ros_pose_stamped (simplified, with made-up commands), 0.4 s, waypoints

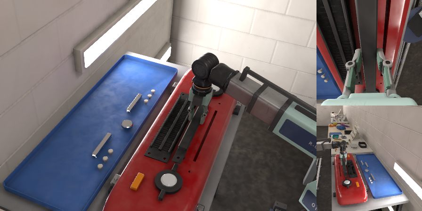R 298 -534 131, 0 0 -100, -66 75 1, 31. Base. Camera 917 268 1006, -38 -67 -64, -89 45 6
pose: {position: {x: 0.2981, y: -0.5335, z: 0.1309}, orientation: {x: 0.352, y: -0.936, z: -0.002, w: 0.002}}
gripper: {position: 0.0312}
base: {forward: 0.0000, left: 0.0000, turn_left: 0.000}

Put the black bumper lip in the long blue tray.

pose: {position: {x: 0.4122, y: -0.6548, z: 0.1192}, orientation: {x: 0.352, y: -0.936, z: -0.002, w: 0.001}}
gripper: {position: 0.0165}
